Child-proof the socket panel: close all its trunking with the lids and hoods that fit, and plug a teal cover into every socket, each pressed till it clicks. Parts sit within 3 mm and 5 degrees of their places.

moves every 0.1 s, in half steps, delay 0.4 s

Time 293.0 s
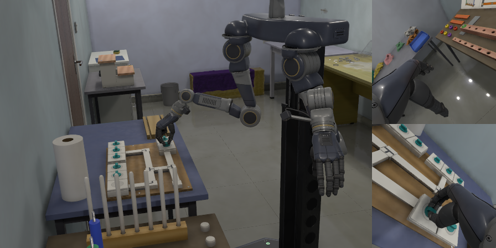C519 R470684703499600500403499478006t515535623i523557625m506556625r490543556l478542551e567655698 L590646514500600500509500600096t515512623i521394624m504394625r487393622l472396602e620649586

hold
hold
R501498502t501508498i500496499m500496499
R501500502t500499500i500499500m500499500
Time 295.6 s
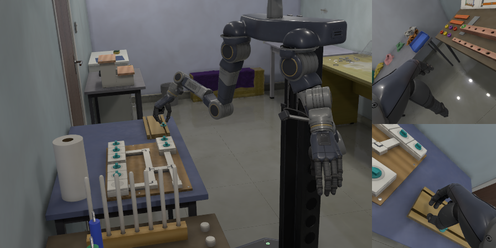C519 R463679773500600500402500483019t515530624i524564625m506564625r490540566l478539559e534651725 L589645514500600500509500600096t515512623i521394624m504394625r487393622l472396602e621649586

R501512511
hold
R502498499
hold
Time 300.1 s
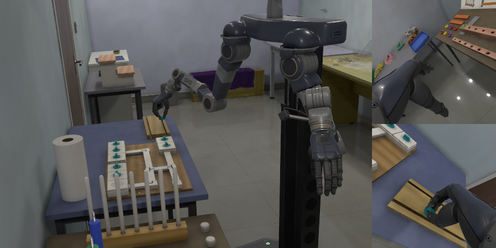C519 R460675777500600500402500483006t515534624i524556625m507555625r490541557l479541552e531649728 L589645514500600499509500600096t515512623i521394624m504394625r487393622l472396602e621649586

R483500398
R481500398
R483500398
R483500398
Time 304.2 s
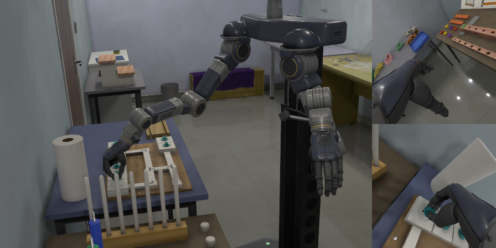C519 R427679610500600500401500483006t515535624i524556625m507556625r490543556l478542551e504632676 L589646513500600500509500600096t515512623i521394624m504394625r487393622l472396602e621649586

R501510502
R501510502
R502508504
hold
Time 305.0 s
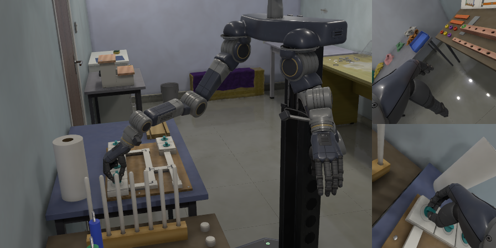C519 R427682610500600499402499478006t515535624i524556625m507556625r490543556l478542551e505632676 L589646513500600500509500600096t515512623i521394624m504394625r487393622l472396602e621649586

R502536504m499494498
R502546504
R502552504m499494497
R503556505
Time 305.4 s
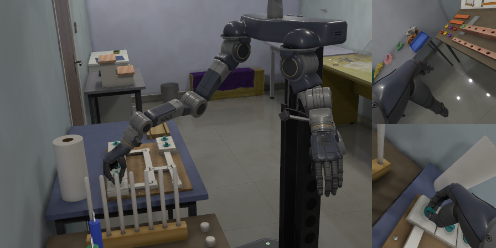C519 R427683610499600499402499478006t515535624i524556625m507555625r490543556l478542551e505632676 L589646514500600500509500600096t515512623i521394624m504394625r487393622l472396602e621649586

R501558506
hold
R503556505
R503538507
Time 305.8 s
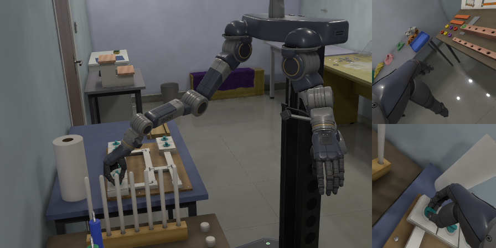C519 R427684610498600498403498478006t514534624i524556625m506555625r490543556l478542551e504631675 L590645514500600499509501600096t515512623i521394624m504394625r487393622l472396602e620649586

R503516507
R503504505e498504510
R502494504e497500508
R502492504501500502500
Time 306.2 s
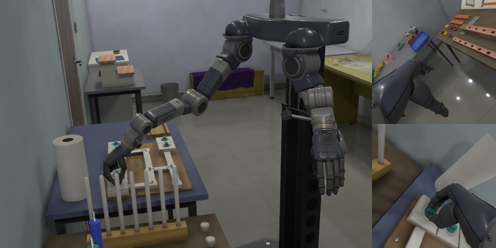C519 R427684609499600498403499478006t514534624i524555625m506555624r490543556l478542551e504631675 L590645514500600499509501600096t515512623i521394624m504394625r487393622l472396602e620649586

hold
hold
hold
R501496502t501512496i498494498m500495497
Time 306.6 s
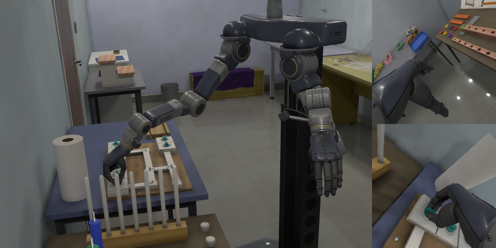C519 R427684610501600499402500478006t515534624i524556625m506555625r490543556l478542551e504632677 L589646513500600500509500600096t515512623i521394624m504394625r487393622l472396602e621649586

R501498502t500504499i499498499m500498499
Rt500499500i500501500m500501500
Rt500498500i501502500m500502500
R502496504t500497500i501503500m500503500
R502492504t500496500i500504500m500504500
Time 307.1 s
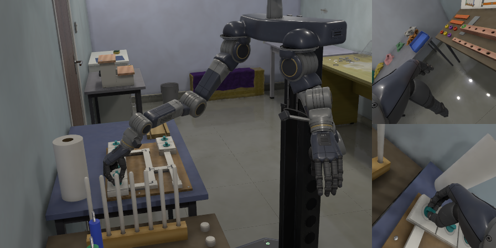C519 R427684610500600500402500478007t515534624i524556625m506556625r490543556l478542551e504632677 L589645513500600500509500600096t515512623i521394624m504394625r487393622l472396602e621649586

R502478504t500489500i500513500m500514500r500498504l500499504
R502458504t500486500i500517500m500518500r500499504l500499503
R501432502t500489500i500514500r500498507l501498506
R504412503r500500504l500500503
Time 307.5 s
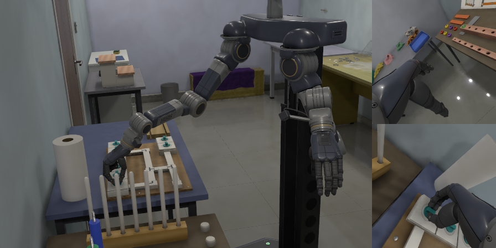C519 R427683610499600500402499478013t515531624i524559625m506558625r490543556l478542551e504632677 L589646513500600500509500600096t515512623i521394624m504394625r487393622l472396602e621649586

R506402504r500500504l500500503
R513404509r500500502l500500502
R533420520r500500502
R553446528
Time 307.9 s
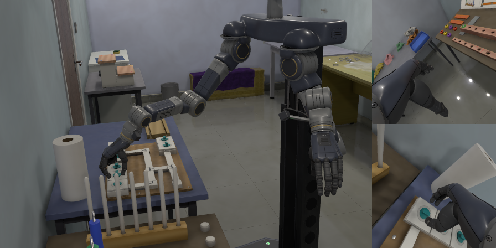C519 R427675610499600500402499478041t515519624i524575625m506575625r490541560l478540554e503631677 L589646513500600500509500600096t515512623i521394624m504394625r487393622l472396602e621649586

R549474525r500499501l501500501
R535490519r500499501
R518498511
Rr500500501l500499501
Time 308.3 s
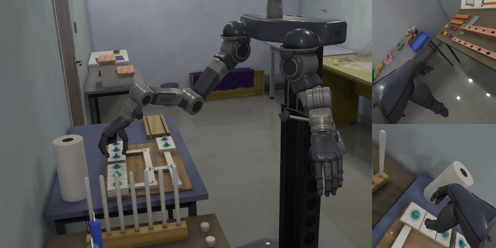C519 R432653612499600499402499478045t515517624i524577625m506577625r490541564l478540558e502631679 L589646513500600500509500600096t515512623i521394624m504394625r487393622l472396602e621649586

hold
hold
hold
hold
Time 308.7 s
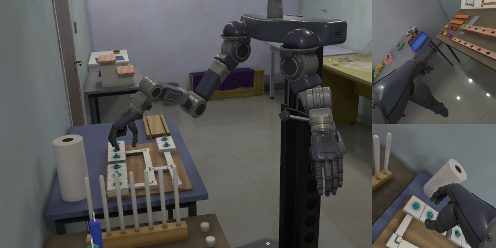C519 R438651615499600499402499478045t515517624i524577625m506577625r490540565l479540559e504634680 L589646513500600500509500600096t515512623i521394624m504394625r487393622l472396602e621649586

hold
R501500502
hold
hold
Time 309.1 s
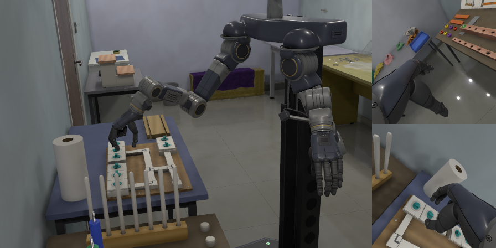C519 R438651615500600500402500478045t515517624i524577625m506577625r490540566l478539560e504634680 L589646513500600500509500600096t515512623i521394624m504394625r487393622l472396602e621649586

hold
hold
hold
hold
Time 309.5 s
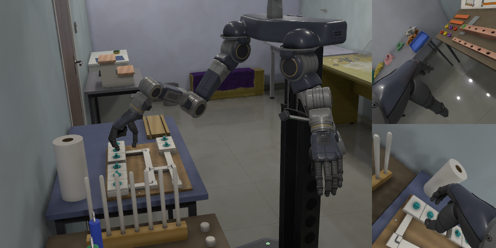C519 R438651615500600500402500478045t515517624i524577625m506577625r490540566l478539560e504634680 L589646513500600500509500600096t515512623i521394624m504394625r487393622l472396602e621649586

hold
hold
hold
hold
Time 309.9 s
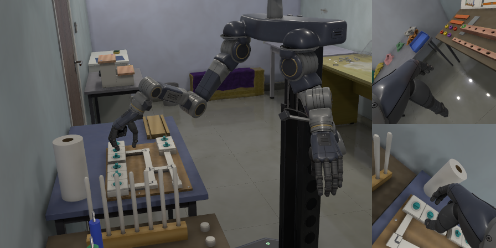C519 R438651615500600500402500478045t515517624i524577625m506577625r490540566l478539560e504634680 L589646513500600500509500600096t515512623i521394624m504394625r487393622l472396602e621649586

done
